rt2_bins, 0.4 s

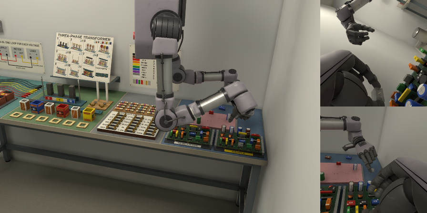R 366 -129 207, -26 41 -87, 65 75 15, 30, tips 15 25 124, 22 69 125, 5 70 126, -11 40 66, -27 37 59. L 469 84 116, 36 -57 -74, 26 82 -50, 9, tips 15 -29 124, 22 -62 126, 5 -45 63, -12 -42 56, -28 -40 51. Base. Camera 1 -1395 844, 2 91 -42, 100 -1 3

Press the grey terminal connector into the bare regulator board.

0 127 156 144 169 145 153 177 128 128 128 128 128 128 128 128 128 128 128 128 128 128 128 93 111 167 81 134 100 255 128 128 128 128 128 128 128 128 128 128 128 128 128 128 128 128 128 128
